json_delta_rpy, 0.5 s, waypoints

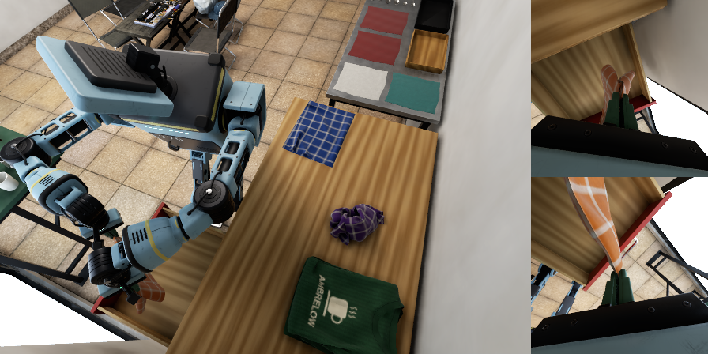R 491 -141 977, 6 -15 -99, 71 -69 15, 2. L 638 19 985, 14 -7 -99, 71 -69 15, 3. Base. Camera 654 488 1852, -48 -16 -86, -22 97 -5

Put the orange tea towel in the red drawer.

{"right": {"position": {"x": 163.1, "y": -10.7, "z": -63.9}, "rotation": {"roll": -11.0, "pitch": -10.1, "yaw": 31.2}, "grip": 0.00}, "left": {"position": {"x": 63.3, "y": 38.8, "z": -64.4}, "rotation": {"roll": -8.9, "pitch": -11.7, "yaw": 31.9}, "grip": 0.01}}
